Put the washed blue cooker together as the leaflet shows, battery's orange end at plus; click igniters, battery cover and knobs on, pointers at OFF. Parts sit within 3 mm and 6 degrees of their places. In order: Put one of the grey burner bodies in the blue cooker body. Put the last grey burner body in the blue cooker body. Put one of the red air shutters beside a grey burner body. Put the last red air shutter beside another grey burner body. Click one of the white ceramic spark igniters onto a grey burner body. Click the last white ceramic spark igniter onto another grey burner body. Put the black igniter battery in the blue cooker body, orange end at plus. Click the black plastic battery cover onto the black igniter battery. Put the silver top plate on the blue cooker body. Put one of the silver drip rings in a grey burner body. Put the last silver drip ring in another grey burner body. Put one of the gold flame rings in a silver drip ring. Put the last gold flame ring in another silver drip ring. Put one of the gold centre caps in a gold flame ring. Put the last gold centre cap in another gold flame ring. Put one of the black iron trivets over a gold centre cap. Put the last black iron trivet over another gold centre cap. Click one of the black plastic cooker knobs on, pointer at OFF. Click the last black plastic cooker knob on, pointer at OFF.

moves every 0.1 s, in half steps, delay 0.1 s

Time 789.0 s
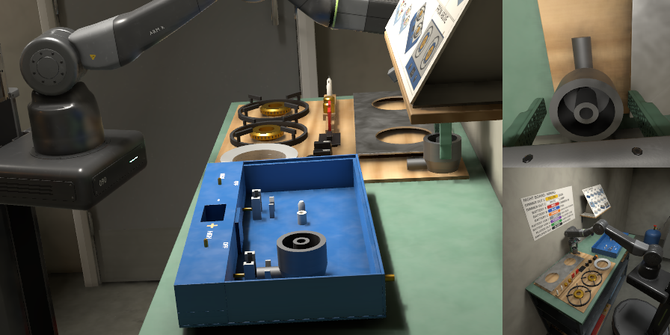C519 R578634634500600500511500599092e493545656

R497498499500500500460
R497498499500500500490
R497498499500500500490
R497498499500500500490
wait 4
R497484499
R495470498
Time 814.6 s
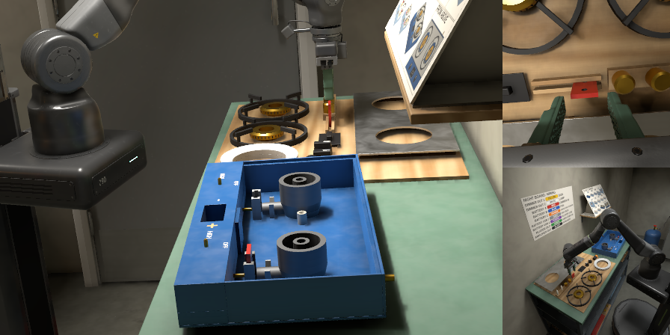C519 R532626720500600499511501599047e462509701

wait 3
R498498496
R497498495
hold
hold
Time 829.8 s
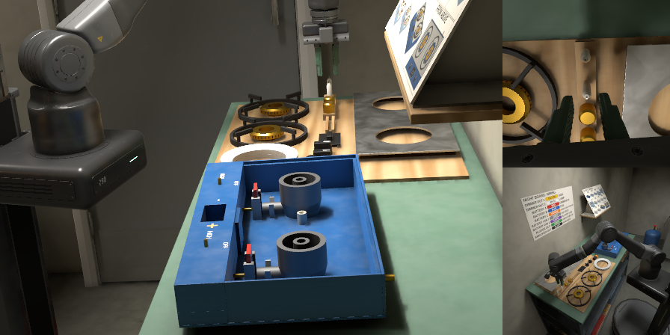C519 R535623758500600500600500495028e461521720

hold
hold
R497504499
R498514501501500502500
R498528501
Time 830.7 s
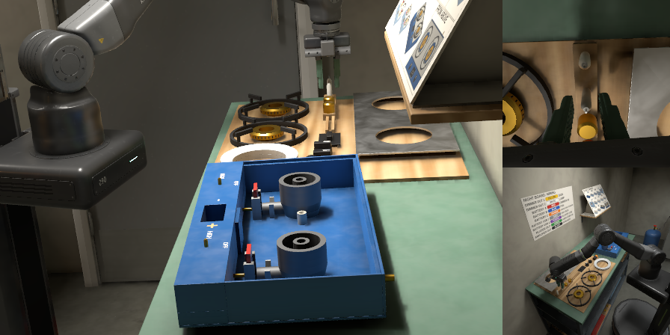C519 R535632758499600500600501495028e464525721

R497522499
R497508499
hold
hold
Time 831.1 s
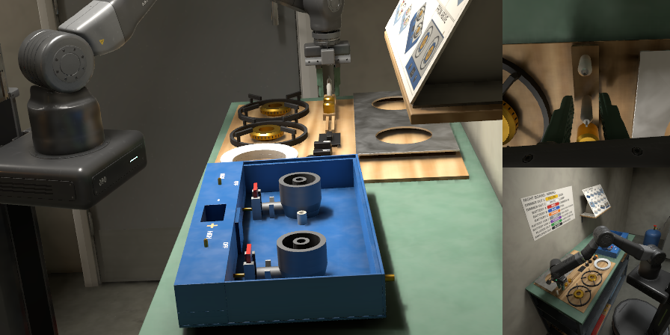C519 R535636758499600500600501495028e465527722

R499498498500500500472
hold
hold
hold
hold
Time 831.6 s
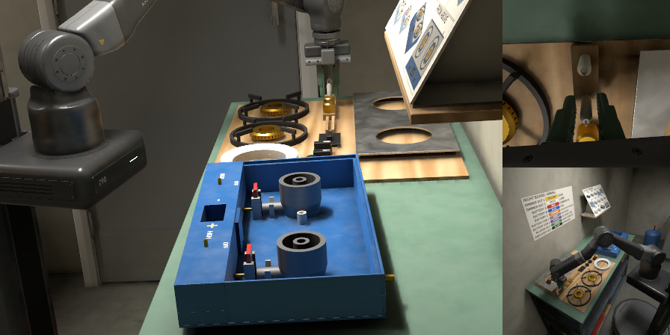C519 R535636757499600500600501495012e465527722

hold
hold
R497498499
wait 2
R497484499
R497470499
R496460493
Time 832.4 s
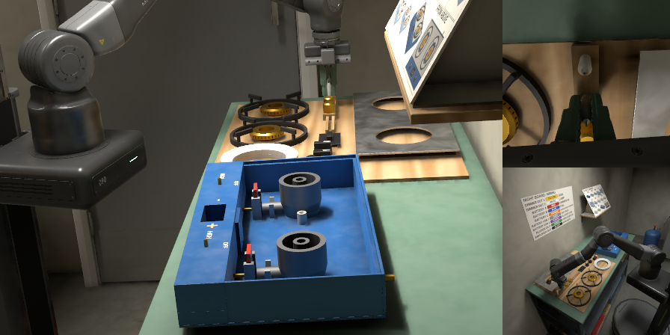C519 R535635757499600500600501495011e465527722

R496454482
R492448462
R489446443
R486452418
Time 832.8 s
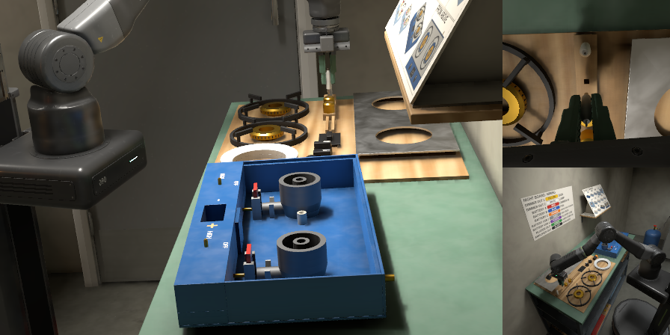C519 R534626754500600500600500495011e462520718

R484458401
R482466393
R483474390
R482480388
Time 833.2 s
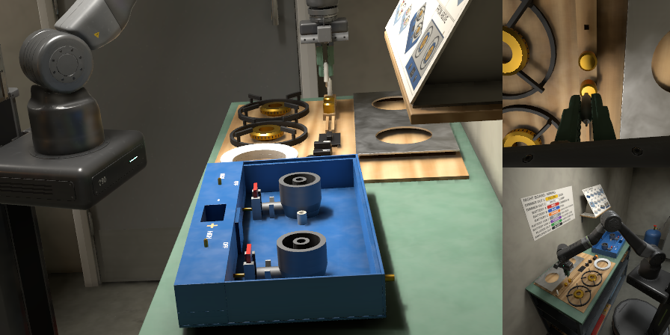C519 R531617734500600501600500495011e459508706

R481482386
R480484387
R481488389
R482490388
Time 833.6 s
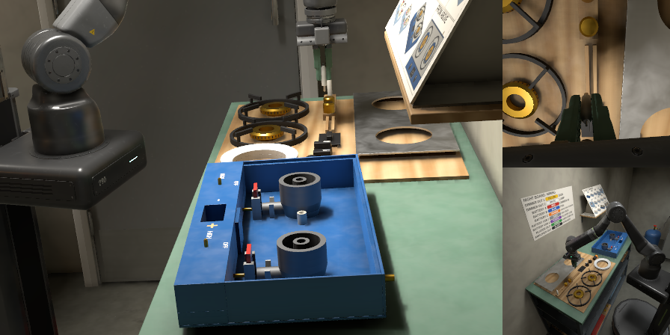C519 R528614710500600501600500495011e456499694

R482490388
R481492386
R481492386
R481494386
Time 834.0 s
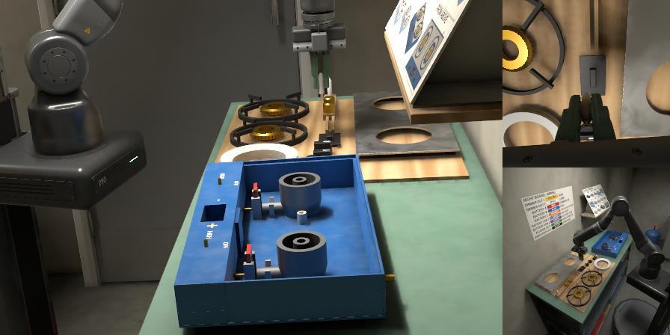C519 R525612687500600501600500495011e454494682

R481494389
R481496389
R481496386
R481498386
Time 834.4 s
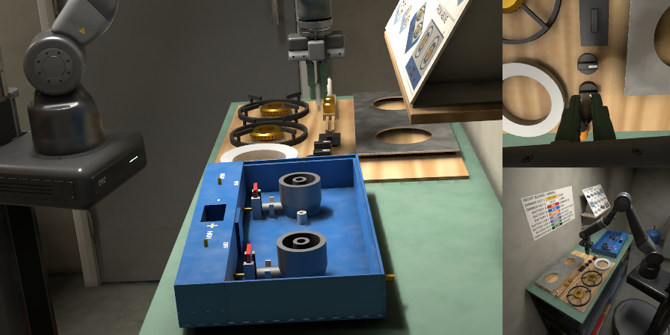C519 R521612663500600501600501495011e452492670

R480498387
R481498389
R482498388
R482500388
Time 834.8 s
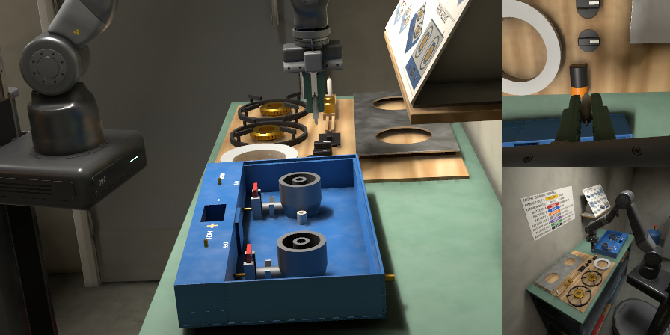C519 R518611639500600501600500495011e452491659

R481502386
R481502386497500499500
R482502388
R481504391
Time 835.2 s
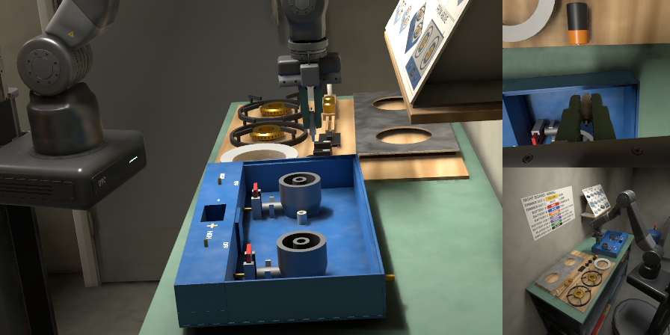C519 R515612614500600500600500495011e453493647

R481504389
R481506389
R482506388
R483508390
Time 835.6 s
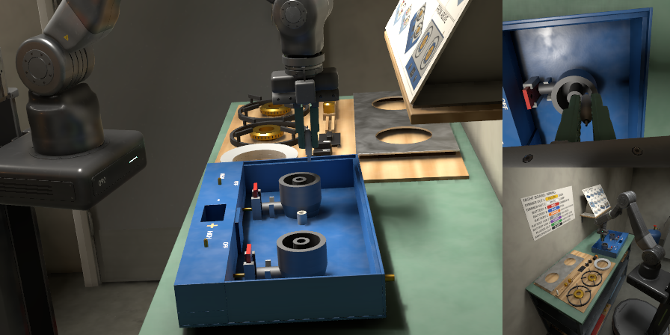C519 R511613591500600500600500495011e454497635

R481510391
R481514391
R481516391
R484520392
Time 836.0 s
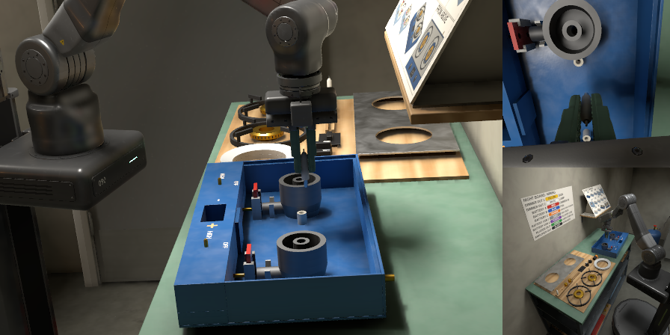C519 R508616567500600500600500495011e455504621

R484526396
R485534411
R488540430
R492536457
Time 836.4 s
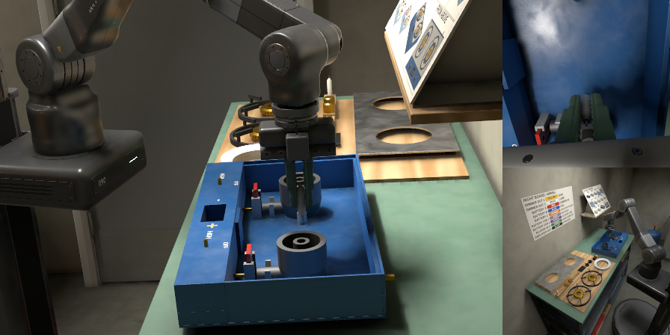C519 R505622545500600500600500495011e456514607

R496528479
R497514495
hold
hold
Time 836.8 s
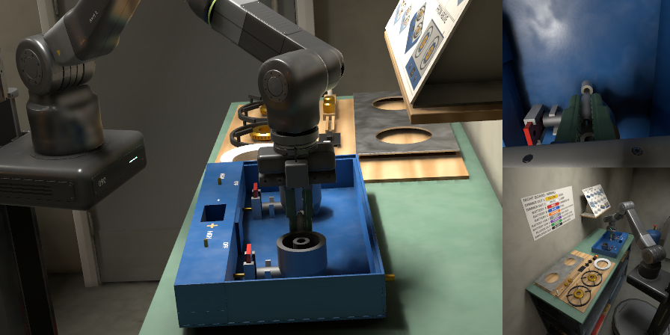C519 R504628538500600500600500495011e458520602

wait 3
R500496504
hold
R500498504
hold
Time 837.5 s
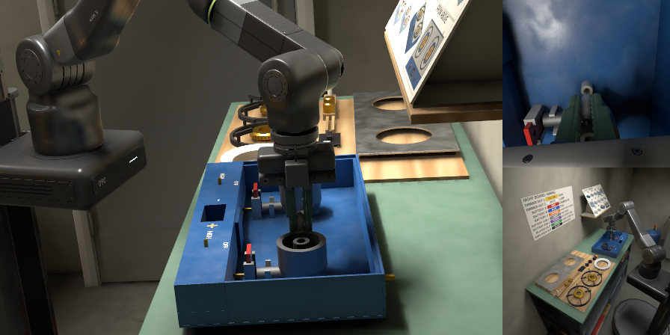C519 R504628538500600499600500495011e458520603

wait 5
R499502503
R499506503
R499508503
R499508503
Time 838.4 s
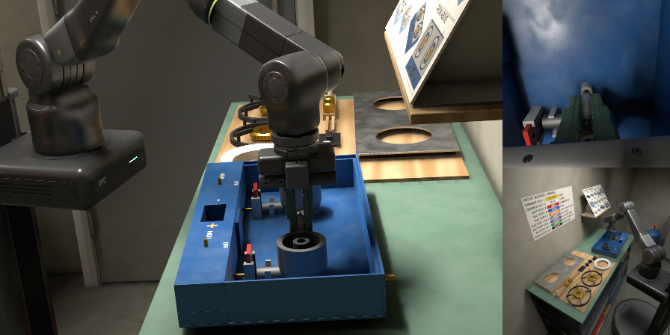C519 R504629539500600500600500495011e458520603

R499510503
R499510503
R499510503
R498506501
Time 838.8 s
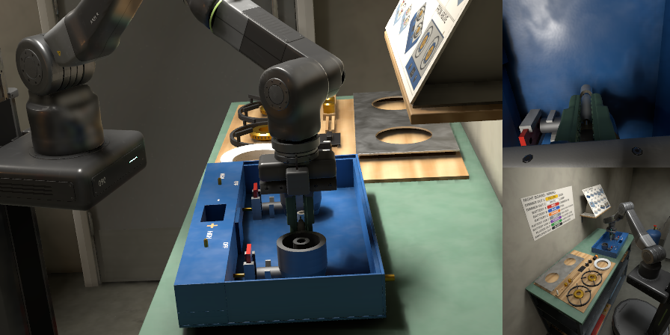C519 R504631539500600500600500495011e459522602

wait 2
R499498503
hold
R499500503
R499506503
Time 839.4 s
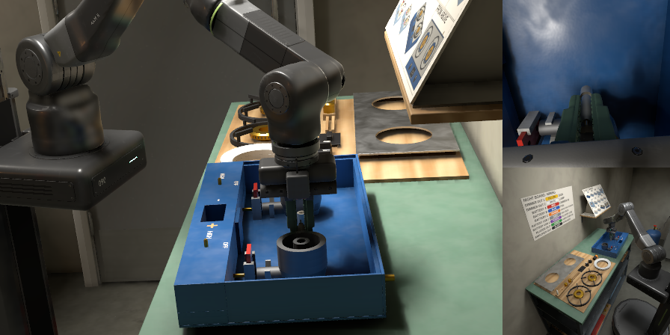C519 R504632539500600499600500495011e459522602

R499512503
R499514503
R499516503
R499512503
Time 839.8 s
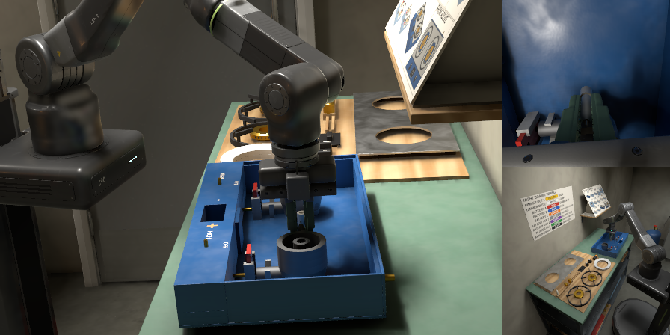C519 R504633539500600499600500495011e459523602

R499504503
R499498503
R499494503
hold
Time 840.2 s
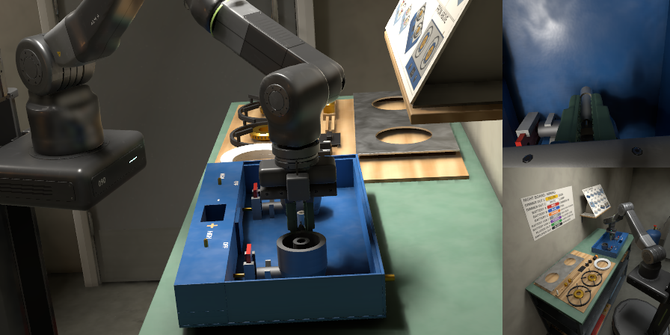C519 R504633539500600500600500495011e459523602

hold
R499492503500500500511
hold
hold
hold
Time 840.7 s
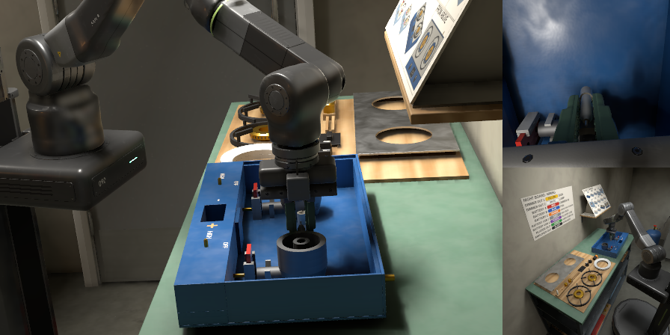C519 R504633538500600500600500495022e459522602

hold
hold
hold
R499486503
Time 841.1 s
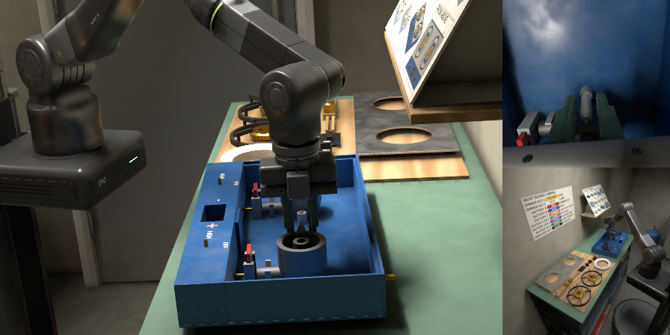C519 R504632539500600500600500495022e459522602

R499470503
R499452503
R498446505
R501458520500494500500
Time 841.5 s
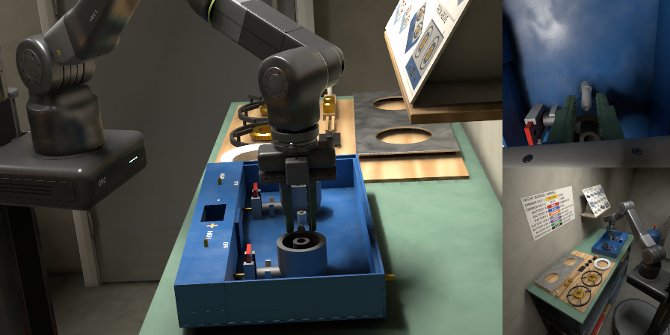C519 R504626539500600500600500495022e458520603

R504478540500484500500
R511488566500474500500
R512490588500466500506
R513492598500462500500
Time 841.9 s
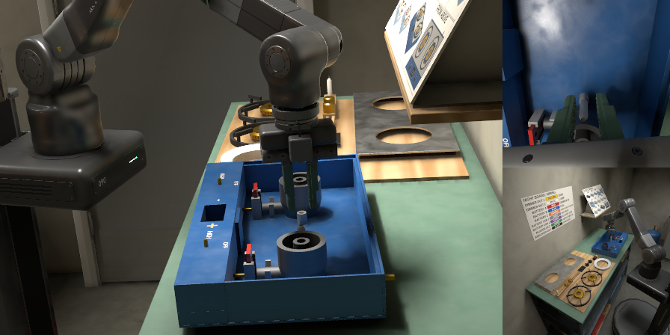C519 R506621549500600500600500509022e456513609

R512494601500462500500
R512496601500462500500
R513496603500460500500
R513496603500460500500
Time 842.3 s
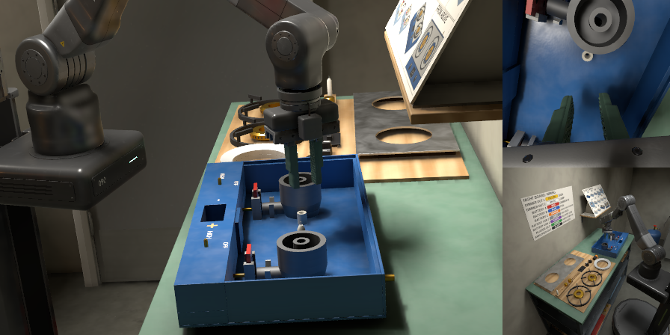C519 R508620570500600499593500537028e456505621

R514496600500462500500
R513498598500462500500
R512498601500460500500
R512498601503460501500
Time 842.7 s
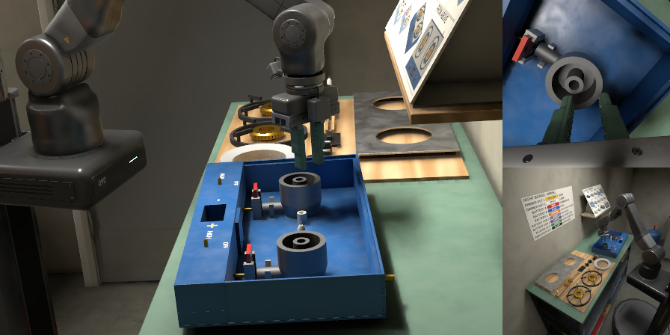C519 R511620591500600499578501562028e457500632

R512498601503462501500
R513498598500462500500
R514498600500460500500
R512498601500460500500
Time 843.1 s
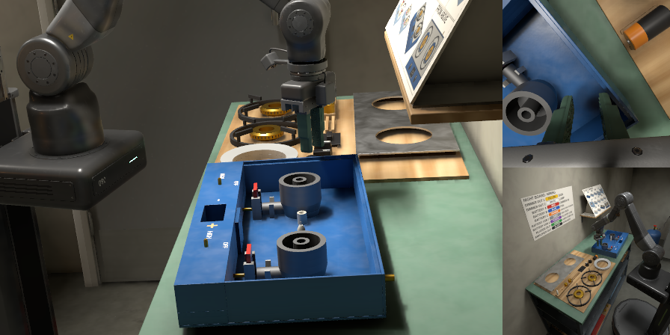C519 R514620612500600499557501582028e457496644

R511498599502462499500
R511498599502462499500
R513498598500462500500
R513498598500460500500
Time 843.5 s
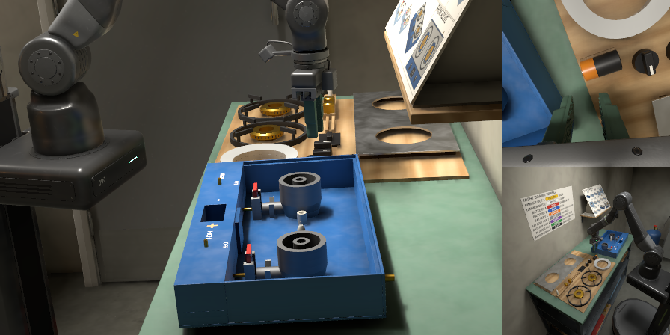C519 R517620634500600499532501595028e456494655

R513498598502460499500
R513500598502462499500
R513500598500462500500
R511498599501460502500
